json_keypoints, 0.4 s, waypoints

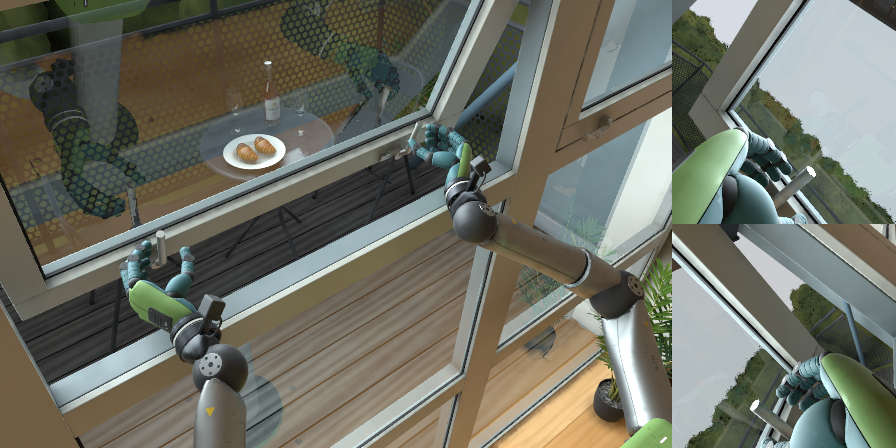R 708 -326 1555, 99 8 9, 8 -100 5, 43, tips 15 18 124, 21 76 126, 4 75 125, -12 76 122, -27 77 109. L 762 207 1550, 77 -64 3, -62 -76 -18, 42, tips 15 -17 125, 21 -74 126, 4 -75 125, -12 -76 122, -27 -77 109. Camera 102 454 2180, 56 -51 -66, -67 -74 0
{"right": {"points": [588.7, -335.9, 1543.2, 705.3, -294.8, 1553.1, 710.2, -357.3, 1556.1], "thumb": [15.4, 17.7, 124.3], "index": [20.9, 75.6, 125.8], "middle": [4.1, 75.3, 125.2], "ring": [-12.4, 75.8, 121.8], "little": [-27.5, 76.8, 109.1]}, "left": {"points": [669.7, 283.7, 1547.1, 743.0, 183.7, 1544.4, 781.6, 231.1, 1555.8], "thumb": [15.3, -17.2, 124.6], "index": [20.9, -74.0, 125.7], "middle": [4.1, -74.9, 125.5], "ring": [-12.4, -75.8, 121.7], "little": [-27.5, -76.9, 109.1]}}

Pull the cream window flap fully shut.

{"right": {"points": [616.6, -334.3, 1544.8, 733.6, -299.3, 1553.9, 737.8, -346.9, 1556.1], "thumb": [15.4, 24.0, 124.3], "index": [20.9, 64.6, 125.8], "middle": [4.1, 67.2, 125.2], "ring": [-12.4, 67.7, 121.8], "little": [-27.5, 68.7, 109.1]}, "left": {"points": [691.4, 268.0, 1549.8, 770.0, 174.4, 1547.3, 798.9, 210.1, 1555.8], "thumb": [15.3, -24.7, 124.7], "index": [20.9, -63.7, 125.8], "middle": [4.1, -66.7, 125.5], "ring": [-12.4, -67.6, 121.7], "little": [-27.5, -68.8, 109.1]}}
